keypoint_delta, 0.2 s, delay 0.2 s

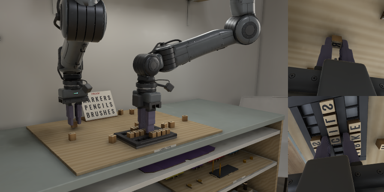R 9 253 828, 0 100 0, -60 0 80, 29. L -256 257 923, 0 100 0, 80 0 60, 19. Base. Camera 296, 0 17 98, 100 0 0

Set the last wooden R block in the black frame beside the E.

R519477523489499495509499507 L523466489495499488506499509 B500500500
